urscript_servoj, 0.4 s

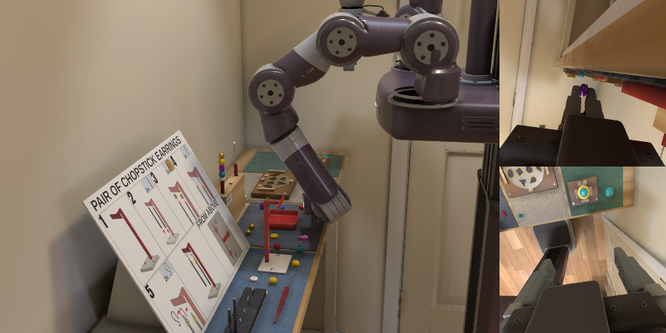R joints 40 -6 18 134 -1 35 -39, 238 -337 1128, 0 -1 -100, 0 -100 1, 94. L joints 7 86 27 100 -72 -77 146, 280 5 841, 23 -91 -35, 97 25 -1, 11. Torso joints 824. Base. Camera 117 1372 1389, 23 -92 -31, -97 -23 -2
servoj([0.6899, -0.1127, 0.3108, 2.3338, -0.0108, 0.6086, -0.6813]) # right
rq_move(0) # right
servoj([0.1142, 1.5042, 0.4737, 1.7535, -1.2608, -1.3524, 2.5554]) # left
rq_move(226) # left
set_torso([0.824])
set_base([0.000, 0.000, 0.0000])

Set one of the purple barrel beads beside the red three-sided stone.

servoj([0.1146, 1.5407, 0.4673, 1.7153, -1.2625, -1.3498, 2.5621]) # left
rq_move(255) # left
